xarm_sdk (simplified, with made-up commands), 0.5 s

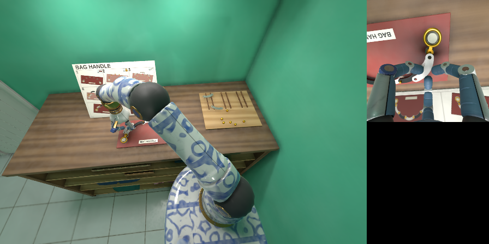R 461 406 45, -1 0 -100, 59 80 0, 17, tips 0 -18 133, 14 9 132, -13 9 132. Base. Head -6 56. Camera 11 144 712, 56 -6 -82, -10 -99 0
arm.set_servo_cartesian([461.4, 406.5, 45.1, -179.8, -0.4, 143.5])
arm.set_gripper_position(104)
arm.move_thumb(0.0, -18.0, 132.6)
arm.move_index(13.7, 8.8, 132.4)
arm.move_middle(-13.3, 8.6, 131.8)
base.move(0.0, 0.0, 0.0)
head.move(-5.8, 55.6)

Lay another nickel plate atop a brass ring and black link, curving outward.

arm.set_servo_cartesian([461.3, 407.3, 36.9, -180.1, -0.5, 143.5])
arm.set_gripper_position(85)
arm.move_thumb(0.0, -14.9, 130.6)
arm.move_index(13.4, 5.9, 131.7)
arm.move_middle(-14.1, 6.7, 131.6)
